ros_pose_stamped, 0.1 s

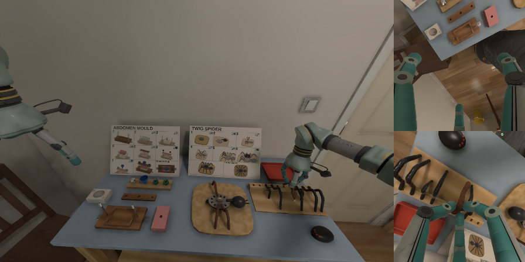R 516 -417 138, -14 1 -99, 5 100 0, 15, tips 0 -16 147, 13 8 146, -13 8 146. L 368 399 396, 0 0 -100, 0 -100 0, 142, tips 0 82 147, 71 -41 147, -71 -41 147. Base. Camera 116 1 630, 87 1 -50, 1 -100 0
right_pose: {position: {x: 0.5161, y: -0.4167, z: 0.1378}, orientation: {x: -0.026, y: -0.997, z: -0.001, w: 0.068}}
right_gripper: {position: 0.0146}
right_thumb: {thumb_x: 0.0000, thumb_y: -0.0157, thumb_z: 0.1471}
right_index: {index_x: 0.0132, index_y: 0.0081, index_z: 0.1461}
right_middle: {middle_x: -0.0125, middle_y: 0.0078, middle_z: 0.1461}
left_pose: {position: {x: 0.3681, y: 0.3990, z: 0.3961}, orientation: {x: -1.000, y: 0.000, z: 0.001, w: 0.000}}
left_gripper: {position: 0.1421}
left_thumb: {thumb_x: 0.0000, thumb_y: 0.0820, thumb_z: 0.1466}
left_index: {index_x: 0.0711, index_y: -0.0410, index_z: 0.1465}
left_middle: {middle_x: -0.0711, middle_y: -0.0410, middle_z: 0.1465}
base: {forward: 0.0000, left: 0.0000, turn_left: 0.000}

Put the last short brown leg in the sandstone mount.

right_pose: {position: {x: 0.5180, y: -0.4038, z: 0.1380}, orientation: {x: -0.029, y: -0.997, z: -0.001, w: 0.070}}
right_gripper: {position: 0.0000}
right_thumb: {thumb_x: 0.0000, thumb_y: -0.0124, thumb_z: 0.1451}
right_index: {index_x: 0.0121, index_y: 0.0053, index_z: 0.1451}
right_middle: {middle_x: -0.0116, middle_y: 0.0064, middle_z: 0.1449}
left_pose: {position: {x: 0.3678, y: 0.3989, z: 0.3963}, orientation: {x: -1.000, y: 0.000, z: 0.001, w: 0.000}}
